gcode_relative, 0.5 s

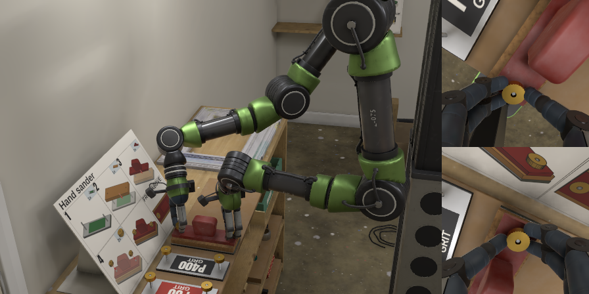R 520 129 922, 0 0 -100, 52 -86 0, 18, tips 0 -17 145, 12 18 146, -12 18 146. L 379 125 923, 0 0 -100, 51 -86 0, 17, tips 0 17 145, 12 -17 146, -12 -17 147. Base. Camera 36 1272 1781, 27 -85 -45, -96 -29 -3

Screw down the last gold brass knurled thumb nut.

T1 G91 G1 X1.6 Y-0.5 Z0.2 A-0.2 B-0.2 C-50.9 S2.8
T1 M100 (thumb) 0.0 -0.7 0.3
T1 M100 (index) 0.0 1.2 -0.4
T1 M100 (middle) 0.0 0.1 -0.4
T2 G91 G1 X-1.7 Y-0.6 Z0.1 A0.1 B0.2 C-51.0 S0.8
T2 M100 (thumb) 0.0 0.4 0.7
T2 M100 (index) 0.0 -0.7 0.2
T2 M100 (middle) 0.0 -0.3 0.4
